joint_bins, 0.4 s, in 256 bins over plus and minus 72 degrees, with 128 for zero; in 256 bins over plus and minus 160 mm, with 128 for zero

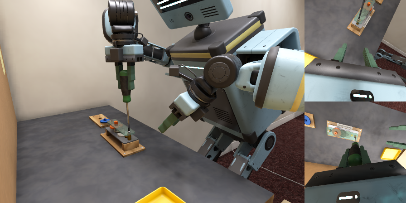R joints 135 -3 -81 72 -78 103 -139, 486 76 223, -1 0 -100, -58 81 0, 29. L joints 91 79 -56 139 -88 55 -3, 409 210 125, 32 -58 -75, -87 -49 1, 50. Torso joints 359. Base. Camera 658 641 322, -41 -88 -25, -91 42 -2

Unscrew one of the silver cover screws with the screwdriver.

130 128 128 128 130 128 157 1 128 128 128 128 128 128 128 117 128 128 128 128
